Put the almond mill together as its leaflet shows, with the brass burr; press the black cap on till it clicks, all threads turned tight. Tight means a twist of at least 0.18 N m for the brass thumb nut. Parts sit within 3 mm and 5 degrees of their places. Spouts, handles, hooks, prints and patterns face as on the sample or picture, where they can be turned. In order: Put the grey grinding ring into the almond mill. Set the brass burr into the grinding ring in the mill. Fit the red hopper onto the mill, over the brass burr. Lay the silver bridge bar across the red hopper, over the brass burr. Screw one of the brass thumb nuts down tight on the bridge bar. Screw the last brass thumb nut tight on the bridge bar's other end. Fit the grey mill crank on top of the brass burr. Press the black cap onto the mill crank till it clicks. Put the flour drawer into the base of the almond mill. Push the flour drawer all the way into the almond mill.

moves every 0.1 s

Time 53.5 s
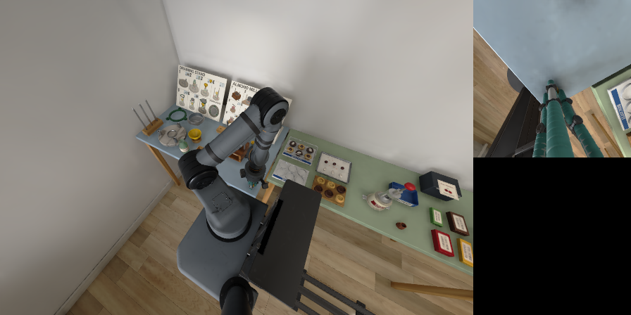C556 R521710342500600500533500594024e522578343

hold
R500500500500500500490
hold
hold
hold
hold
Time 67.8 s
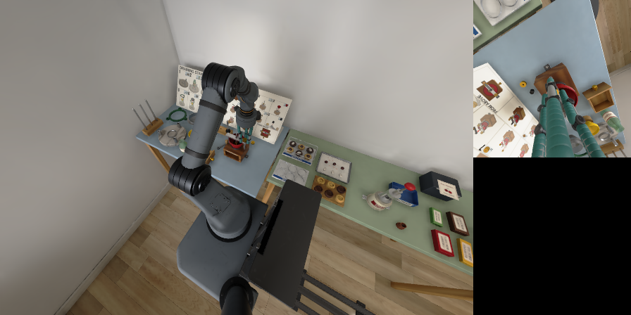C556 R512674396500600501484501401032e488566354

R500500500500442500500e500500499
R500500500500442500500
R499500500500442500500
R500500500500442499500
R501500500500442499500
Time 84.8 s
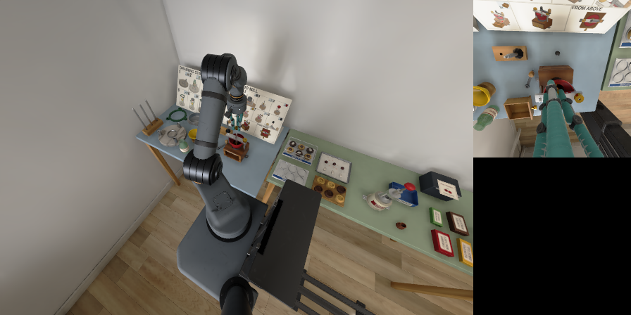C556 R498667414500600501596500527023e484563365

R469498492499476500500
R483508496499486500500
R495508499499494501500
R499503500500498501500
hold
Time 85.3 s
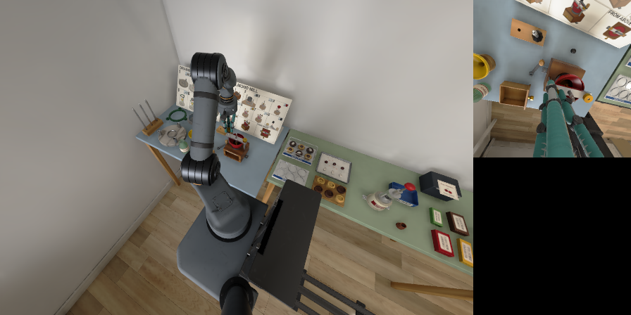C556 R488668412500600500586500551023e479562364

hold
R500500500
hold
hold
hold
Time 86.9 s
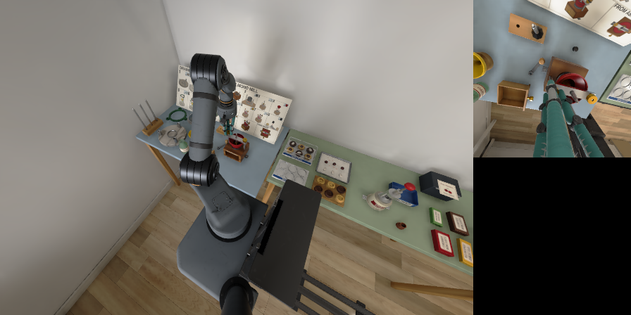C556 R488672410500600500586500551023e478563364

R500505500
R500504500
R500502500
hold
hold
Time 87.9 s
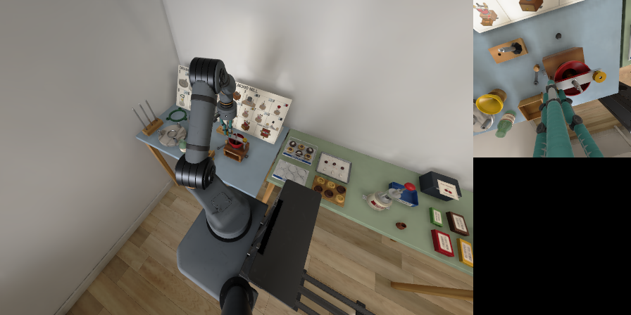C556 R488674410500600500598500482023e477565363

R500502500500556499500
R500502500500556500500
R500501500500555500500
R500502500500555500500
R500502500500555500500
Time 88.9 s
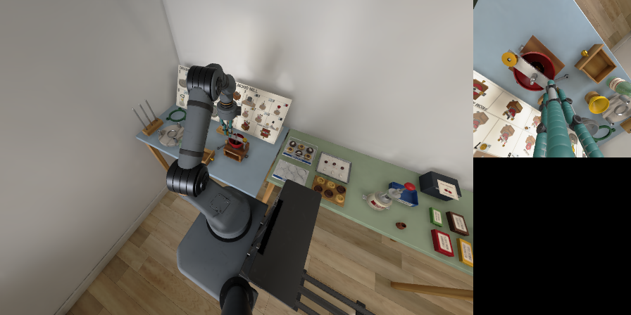C556 R488674410500600501435500424023e475570361

R499502500500555500500
R499502500500555500500
R499502500500554500500
R499502501500547500500
R499502501500535500510
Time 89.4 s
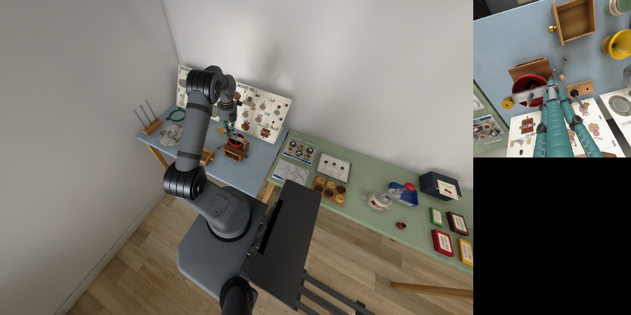C556 R488674410500600501400500510023e474572360

R499502501500506500509
R499502501500476500500
R500501501500455500500
R500500500500446500500
R500499499500443500500
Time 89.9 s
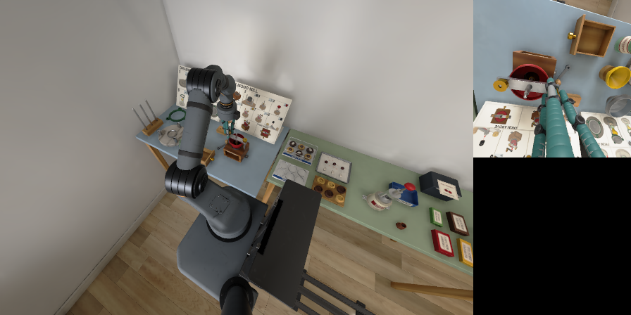C556 R488674410500600500414500450032e474571361

R500499500500442500500
R500500500500442500500
R500500500500442500500
R500500500500442500500
R500500500500442500500
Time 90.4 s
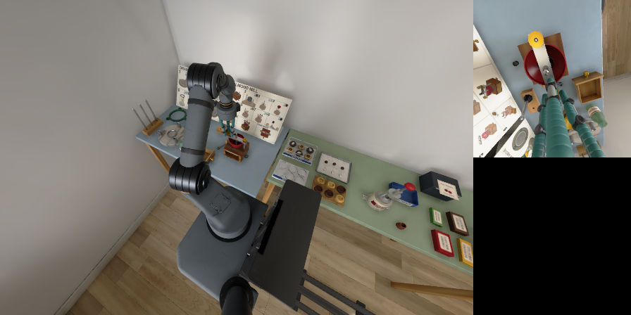C556 R488674410501600501506501400032e475568362

R500500500500442500500
R500500500500442500500
R500500500500442500500
R500500500499443500500
R500500500499443500500
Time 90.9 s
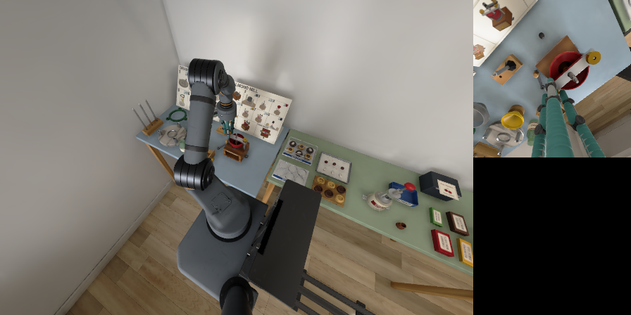C556 R488674410501600501592500460032e476566363

R500500500500442500500
R500500500500442500500
R500500500499442500500
R500500500499442500500e502499502
R501500500500442500500
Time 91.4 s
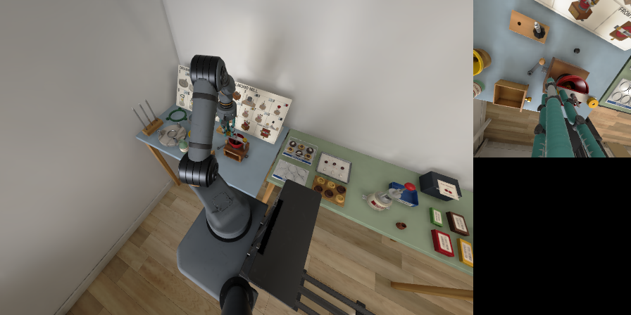C556 R488674410500600501577499564032e478564364

R500500500500442500500
R500500500500442500500
R500500500499442500500
R500500500499443500500
R500500500500443500500
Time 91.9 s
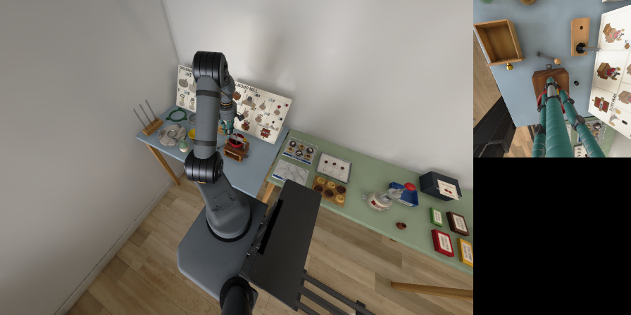C556 R488674410500600500478500597032e480562366

R500500500500444500500
R500500500500450500500
R500500500500461500500
R500500500500478500500
hold
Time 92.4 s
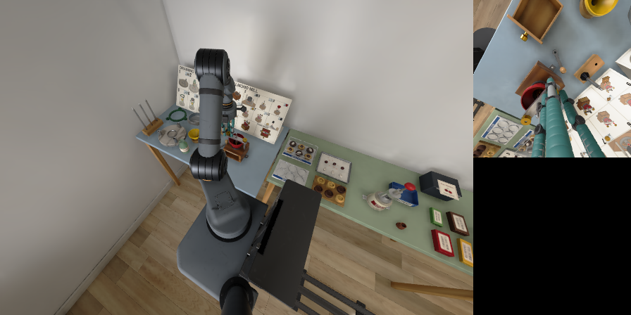C556 R488674410500600501420500560032e482561366

hold
R500500500500500500500
hold
R500500500500503500484
R500500500500516500500
R500500500500531500500
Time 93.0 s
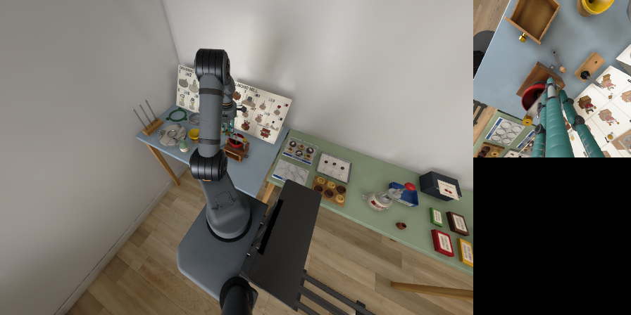C556 R488674410500600501427500568028e481561366

R500500500500544500500
R499500501500553500500
R499500501500556500500
R499500501501557500500
R499500501501557500490
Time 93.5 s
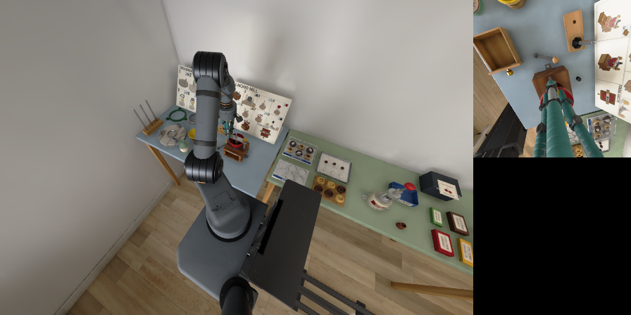C556 R488674410501600500515500599023e479562366

R500500501501557500500
R500500501501557500500
R500500501501557500500e495505496
R500500501501556500500
R500500501501556500500
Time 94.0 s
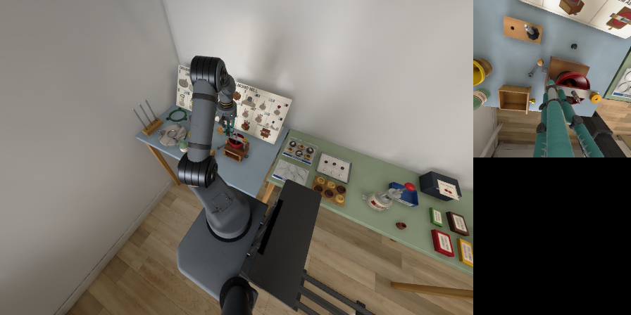C556 R488674410500600500594500534023e478565364

R500500501501557500500
R500500501501557500500
R500500501501557500500
R500500501501557499500
R500500500500557499500
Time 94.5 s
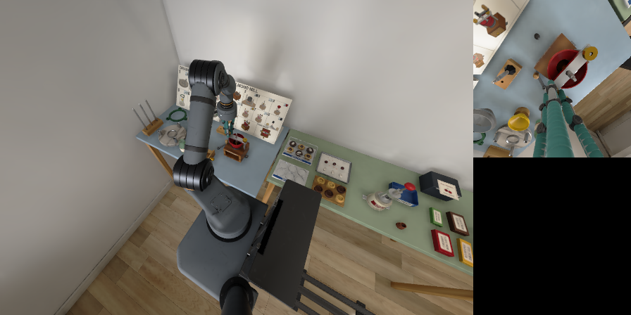C556 R488674410500600500574500433023e476567363

R500500500500557500500
R500500500500557500500
R500500500500557500500
R500500500500557500500
R500500500500557500500
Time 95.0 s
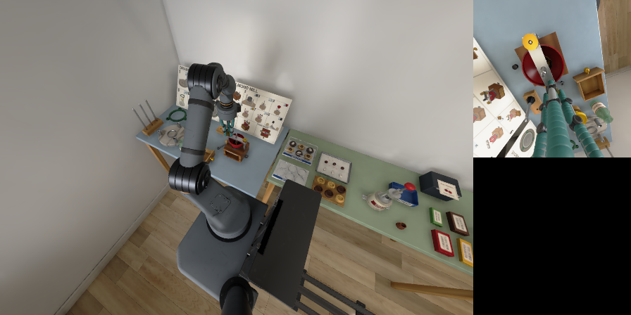C556 R488674410500600500475500403023e475569362

R500500500500557500500
R500500500500556500500
R500500500500556500500
R499500500500556500500
R499500500500549500500
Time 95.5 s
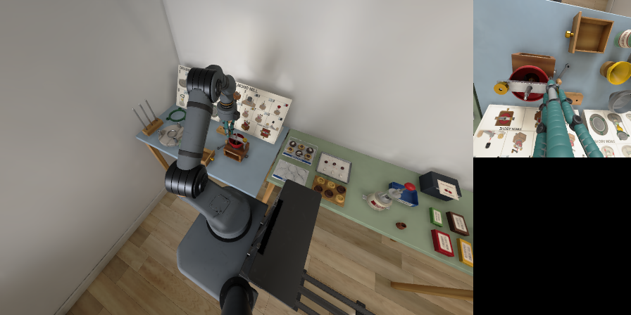C556 R488674410500600500403500476023e474571361

R499500500500536500510
R499500500500506500509
R499500500500476500500
R500500500500456499500
R501500500500446500500
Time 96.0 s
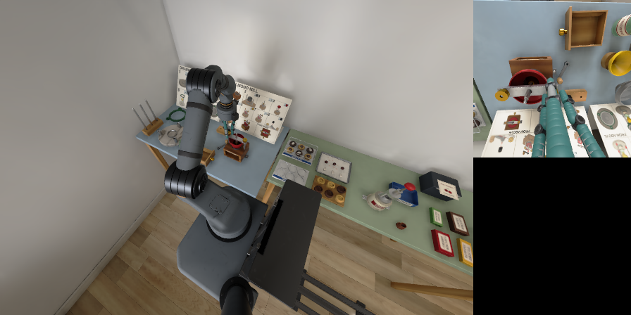C556 R488674410500600501405501470032e474571361

R500500500500442500500
R501500500500442500500
R500500500500442500500e501499501
R500500500500442500500
R500500500500442500500
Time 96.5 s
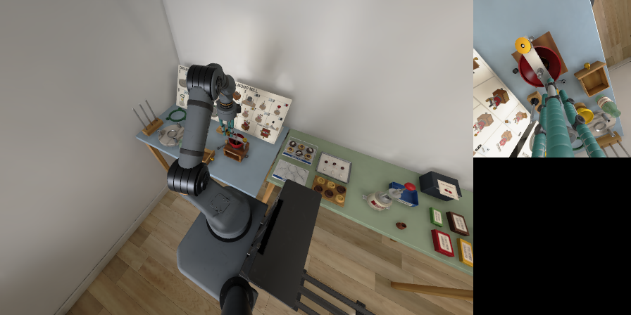C556 R488674410500600501484501401032e475569361

R500500500500442500500
R500500500500442500500
R500500500499442500500
R500500500500442500500
R500500500500443500500
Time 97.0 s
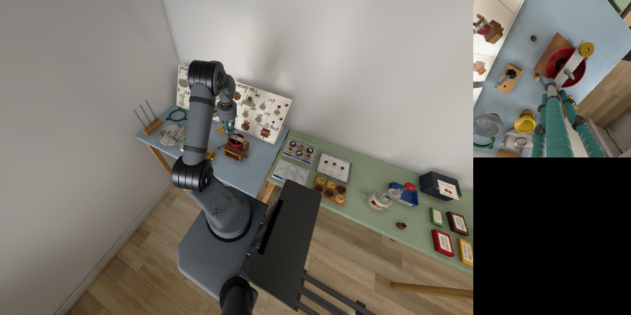C556 R488674410500600501581500442032e476567363

R500500500500443500500
R500500500499442500500
R500500500499442500500
R501500500500442500500
R500500500500442500500
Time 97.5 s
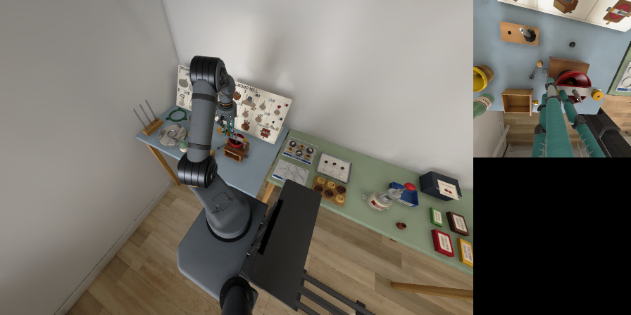C556 R488674410500600501589499546032e478564364

R500500500500442500500
R500500501499442500500
R500500500499442500500
R500500500500443500500
R500500499500443500500
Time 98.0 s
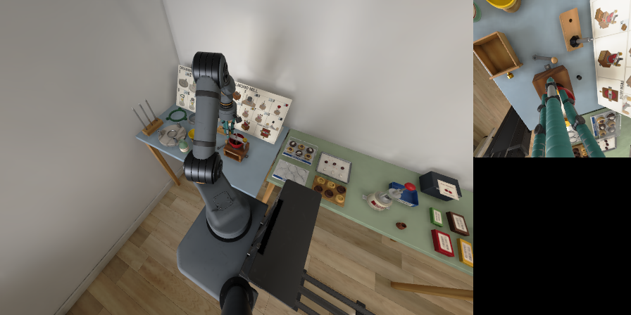C556 R488674410500600501500499600032e480562365

R500499500500442500500
R500500500499443500500
R500500500500451500500
R500500500500461500500
R500500500500478500500
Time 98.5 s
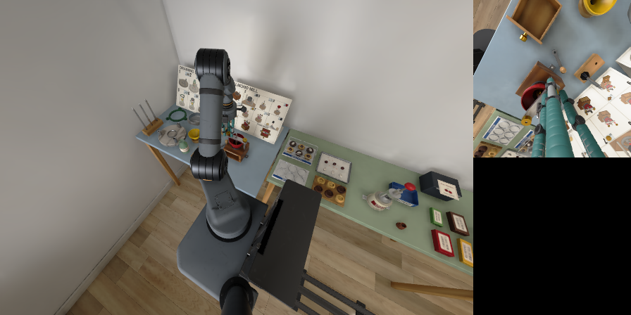C556 R488674410500600501418500557032e482561366

R500500500500493500500
hold
hold
R500500500500516500484
R500500500500533500500e495503498
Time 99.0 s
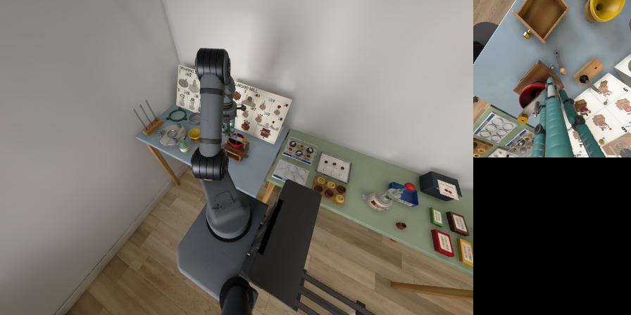C556 R488674410500600501416500554032e482561367

R500500500500546500500
R500500500500554500500
R499500500500557500500
R499500500500558500500
R499500500500558500500
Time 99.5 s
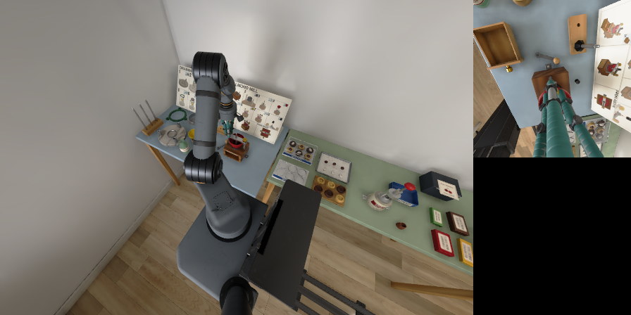C556 R488674410500600500506500600023e479563365

R499500500501558500490
R499500501501558500500
R499500501500558500500
R499500501501557500500
R499500501501557500500
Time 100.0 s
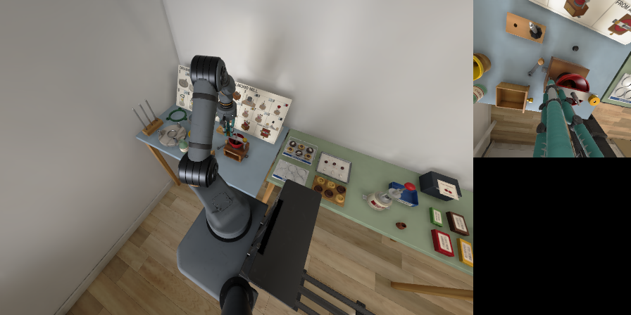C556 R488674410501600500592499540023e477565364

R500500501501558500500
R500500501501558500500
R500500501501558500500
R500500501501558500500
R500500501501558500500
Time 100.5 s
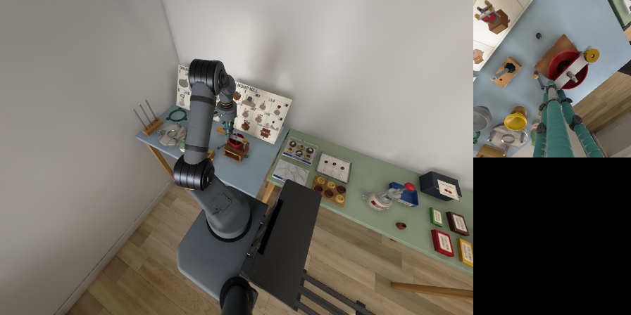C556 R488674410500600500577500436023e476567363

R500500501501558500500
R500500501501558500500
R500500501501558500500
R500500500501558499500
R500500500501557499500
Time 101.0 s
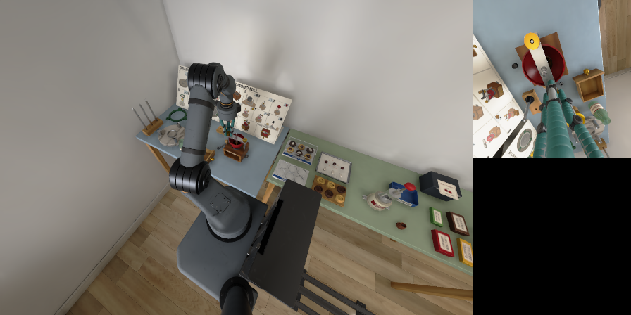C556 R488674410500600500478500402023e475569362

R500500500500557500500
R500500500500558500500e497507496
R500500500500558500500
R500501500500556500500
R500500500500549500500
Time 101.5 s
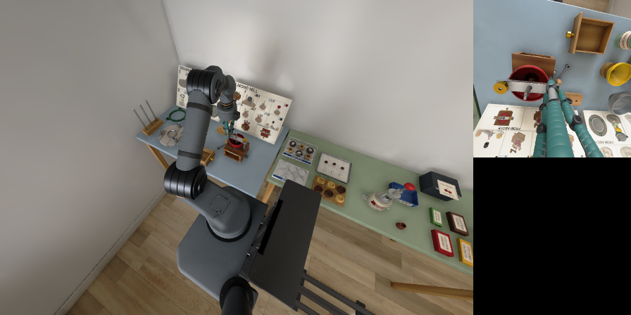C556 R488674410500600500403500474023e474572360

R500500500500537500510
R500500500500507500509
R500500500500476500500
R500501500500456500500
R500501500500446500500
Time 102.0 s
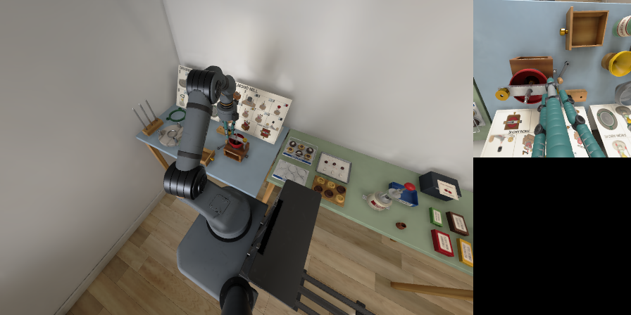C556 R488674410500600500405500469032e474572361

R500501501500442500500
R499500501500442500500
R501500502501442500500
R504500503501441500500
R508500505501439499500
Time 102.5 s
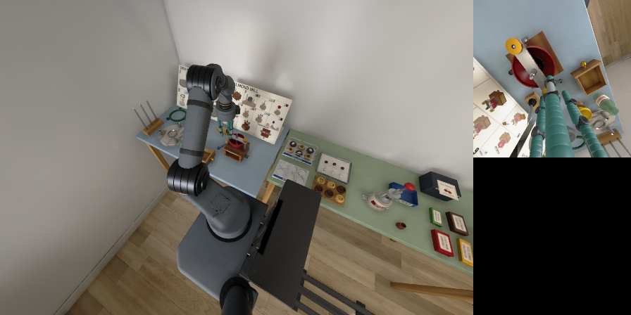C556 R486674409499600499480499402043e475569362

R511501507502437499500
R502502502500439500500
R499501501500440499500
R498501500500441500500
R500500501500441500500
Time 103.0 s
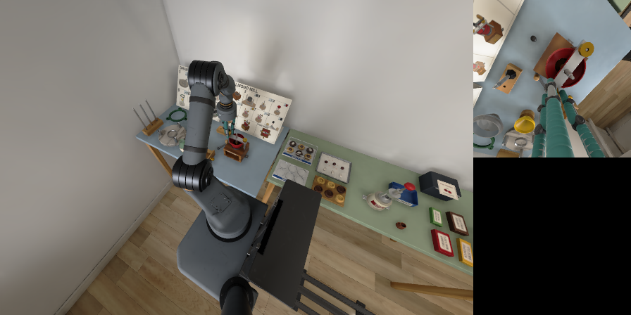C556 R488674410501600501581500441032e476567363

R501500501500442500500
R500500500500442500500
R500500500499442500500
R501501500499442500500
R500501500500442500500
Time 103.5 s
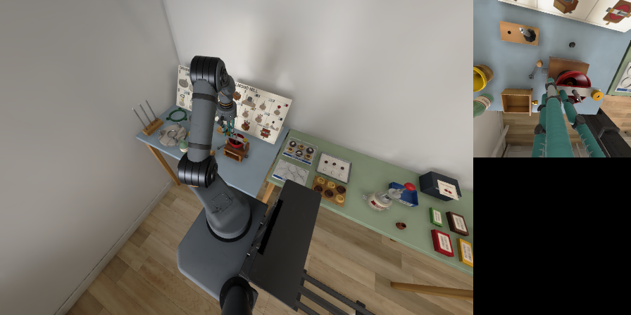C556 R488674410500600500589500546032e478565365

R501500501500442500500
R500500501500442500500
R500501500500442500500e502499501
R500500500500442500500
R499500501500442500500
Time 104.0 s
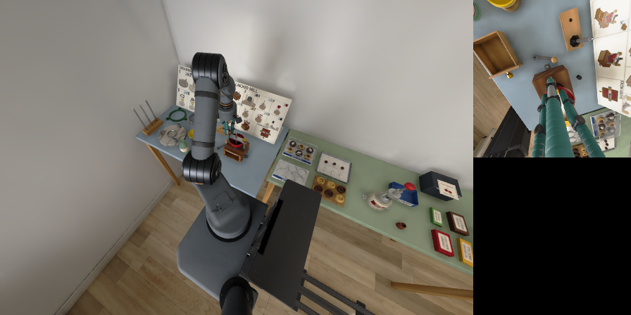C556 R488674410500600501499499600032e479563365

R500500501499442500500
R500500500499443500500
R500500500500451500500
R500500500500461500500
R500500500500478500500
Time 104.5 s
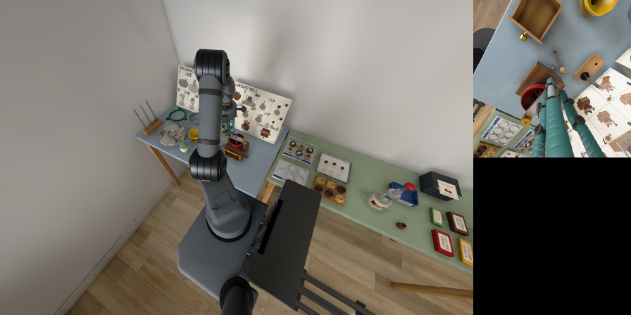C556 R488674410501600501417500556032e481561367

R500500500500493500500
R500500500
hold
R500500500500504500484
R500500500500523500500
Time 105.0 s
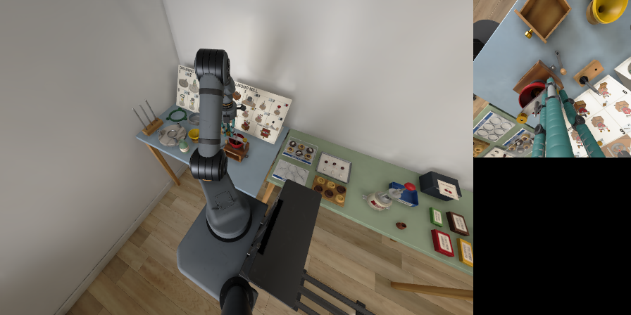C556 R488674410501600501415500553030e482561367

R500500500500544500500
R500500500500553500500
R499500500500554500500
R499500500501555500500
R499500500501555500490
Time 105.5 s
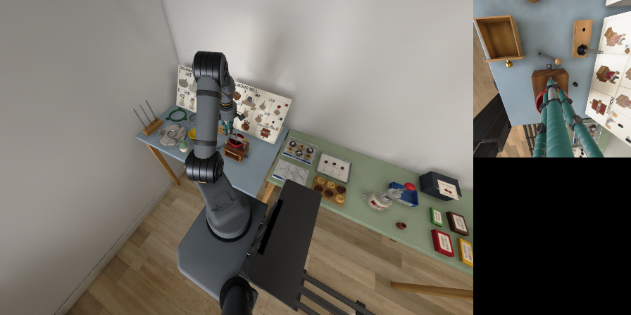C556 R488674410501600500493500600023e480562366

R499500500500555501500
R499500500500555501500
R499500501501554500500
R499500501501554500500
R499500501501555500500
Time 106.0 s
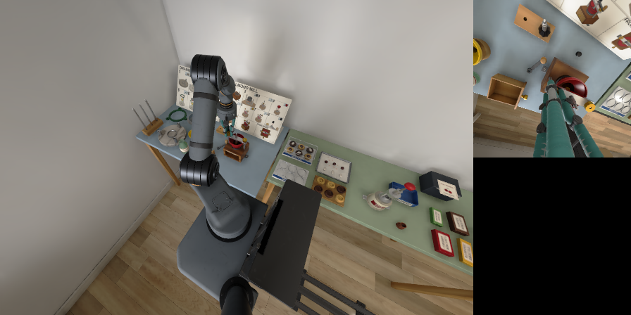C556 R488674410501600500582499557023e478564365

R499500501501555500500
R500500501501555500500
R500500501501554500500e496506496
R500500501501554500500
R500500501501553500500
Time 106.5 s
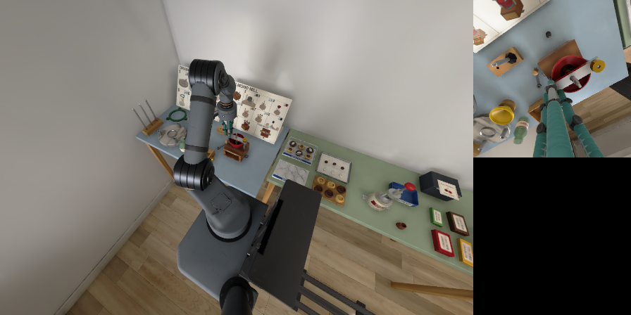C556 R488674410500600500591500458023e477567363

R500500501501542500500
R500501501501529500500
R500501501500519500500
R500500500500494500500
hold
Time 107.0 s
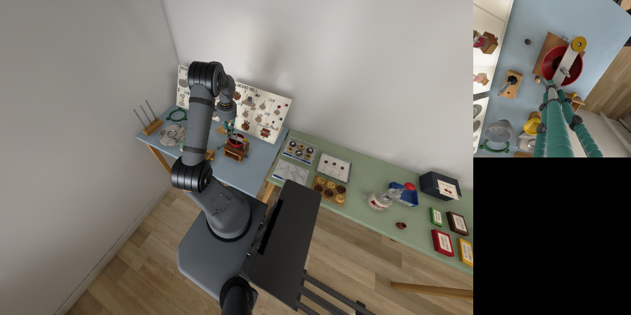C556 R488674410501600500566500425023e476567363

hold
hold
hold
R500500500500507500500
R500500500500514500500
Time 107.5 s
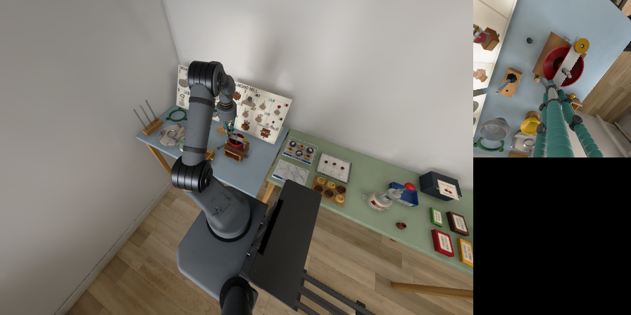C556 R488674410501600500564500423023e476567363

R500500500500516500500
R500500500500515500500
R500500500500509500500
hold
R500500500500501500500
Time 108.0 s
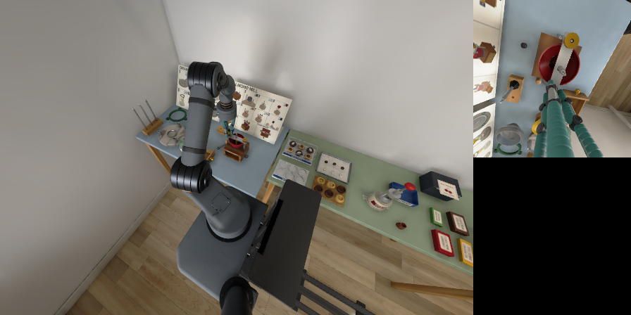C556 R488674410501600500550500413023e475568362

hold
hold
R500500500500507500500
R500500500500514500500
R500500500500516500500
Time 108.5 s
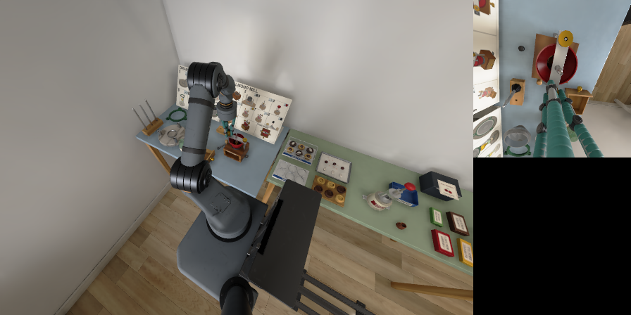C556 R488674410501600500538500408023e475568362

R500500500500515500500
R500500500500510500500
hold
hold
R500500500500507500500
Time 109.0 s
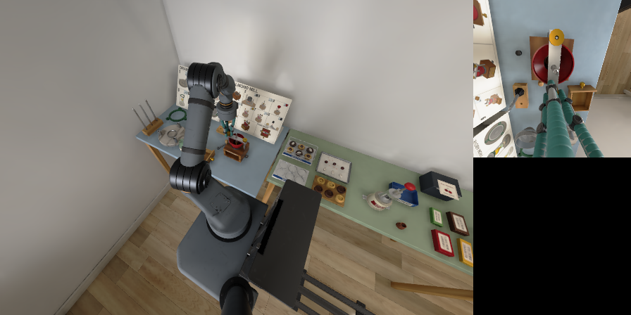C556 R488674410501600500526500404023e475568362

R500500500500514500500
R500500500500517500500
R500500500500516500500
R500500500500510500500
hold
